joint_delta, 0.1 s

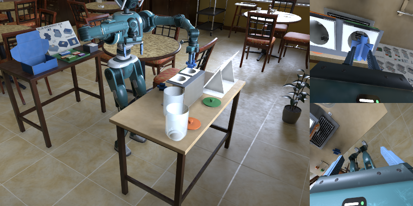R joints 128 70 -107 127 -68 98 -97, 330 -280 394, 0 0 -100, -45 -89 0, 110. L joints 99 10 -103 54 -76 86 45, 589 77 296, 0 1 -100, -4 100 1, 34. Torso joints 466. Base. Camera 1453 -1542 1009, -51 69 -51, 80 60 1

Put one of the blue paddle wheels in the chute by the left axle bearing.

R500501500500500500500500 L488485498489494488504466 B500500500
